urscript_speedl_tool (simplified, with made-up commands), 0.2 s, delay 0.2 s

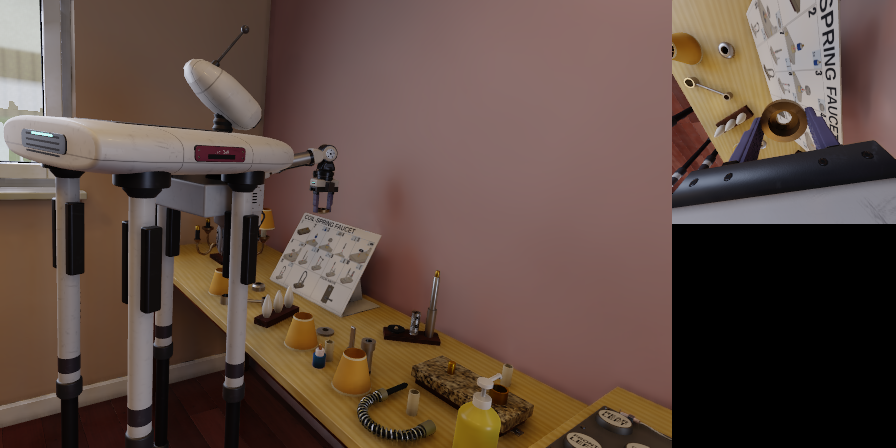R -29 280 1747, 0 100 0, 75 0 66, 57. Base. Camera 637, 2 19 98, 100 -9 0

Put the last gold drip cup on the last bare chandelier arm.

speedl(in_tool([0.000, -0.002, -0.002, 0.00, 0.00, 0.00]), a=5)
rq_move(127)
set_base([0.036, 0.184, 0.48])
